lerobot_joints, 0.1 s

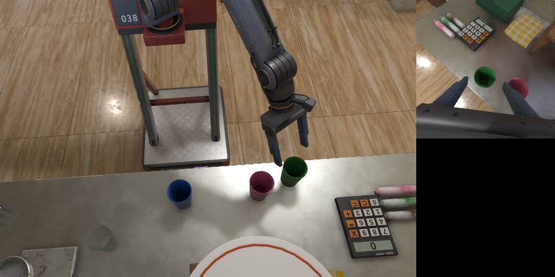R joints -33 29 99 0 25 0, 653 386 157, 39 25 -89, 54 -84 0, 96. Torso joints 618. Camera 1038 138 938, -50 0 -87, 6 100 -3
{"j1.pos": -32.5, "j2.pos": 28.9, "j3.pos": 99.3, "j4.pos": 0.0, "j5.pos": 24.6, "j6.pos": -0.2, "grip.pos": 75, "t1.pos": 618.5}

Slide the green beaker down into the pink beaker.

{"j1.pos": -32.6, "j2.pos": 33.0, "j3.pos": 97.3, "j4.pos": -0.1, "j5.pos": 22.5, "j6.pos": -0.1, "grip.pos": 71, "t1.pos": 618.3}
